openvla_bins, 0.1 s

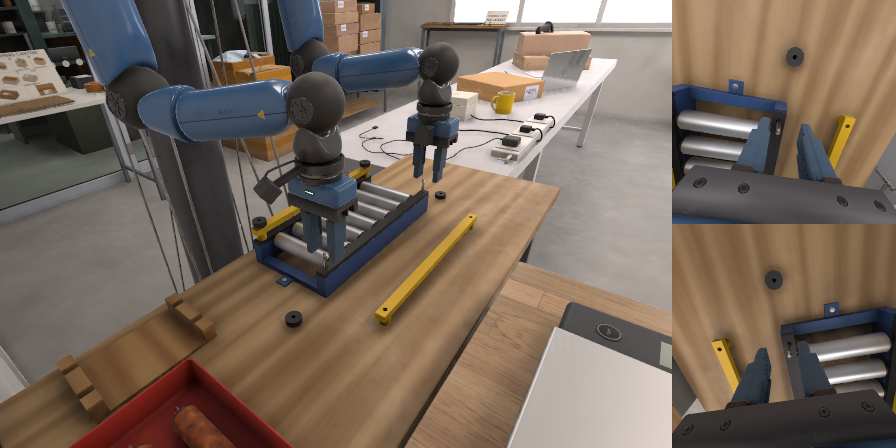R -17 37 588, 4 85 52, -78 -30 55, 34. L 202 -111 817, 4 85 52, 78 30 -55, 34. Base. Camera 435, -4 -85 -52

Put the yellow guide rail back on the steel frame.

141 131 118 128 128 128 94 140 131 119 128 128 128 94 128 128 128
